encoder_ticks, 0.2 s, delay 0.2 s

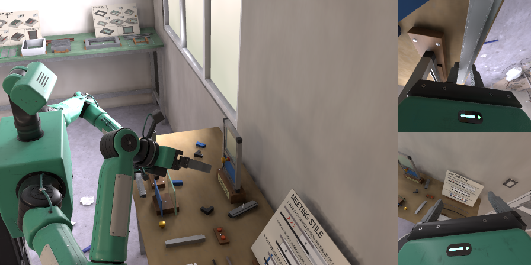R joints 75 73 -17 127 -95 94 11, 472 -368 635, 83 17 -54, 41 -84 36, 110. L joints 48 69 -83 119 46 -92 -33, 407 438 57, -2 44 -90, -100 -1 1, 27. Torso joints 776. Base. Camera 259 -1249 1253, 22 84 -50, 97 -26 -1
2901,2875,1850,3497,965,3120,2171,110,2599,2833,1105,3402,2574,998,1671,27,776,0,0,2048

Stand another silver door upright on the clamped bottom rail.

2900,2875,1850,3497,965,3119,2171,110,2603,2835,1108,3407,2580,992,1670,17,776,0,0,2048
